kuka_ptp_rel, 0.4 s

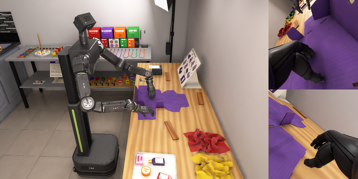R joints 13 46 -29 91 41 -26 15, 560 -279 54, 30 19 -94, 93 17 33, 39, tips 13 13 105, 18 65 106, 3 66 105, -10 67 103, -23 68 92. L joints 41 12 -40 56 65 -63 -60, 569 55 15, 1 -1 -100, -26 96 -1, 59, tips 12 0 104, 17 -73 106, 3 -71 105, -10 -71 102, -23 -73 92. Torso joints 856. Base. Camera 567 -1559 1037, -7 86 -51, 100 7 -3

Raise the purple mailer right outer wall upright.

R: PTP_REL {A1 0.76, A2 0.29, A3 -3.05, A4 -3.54, A5 4.76, A6 5.62, A7 -2.17}
R: GRIP(39.8)
L: GRIP(36.5)
L: SET_thumb({thumb_x 0.5, thumb_y -6.2, thumb_z -0.1})
L: SET_index({index_x 0.6, index_y 0.9, index_z -0.6})
